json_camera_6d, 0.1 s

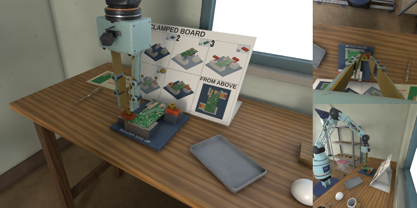R -86 -12 674, -2 86 51, -83 -30 48, 36. Camera 440, 1 -86 -51
{"arm": {"position": [-0.086, -0.012, 0.674], "rotation": [-0.563, 0.417, -0.714, -0.826, -0.301, 0.477], "gripper": 0.036}}

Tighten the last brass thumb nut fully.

{"arm": {"position": [-0.086, -0.010, 0.675], "rotation": [-0.564, 0.416, -0.713, -0.826, -0.301, 0.477], "gripper": 0.036}}
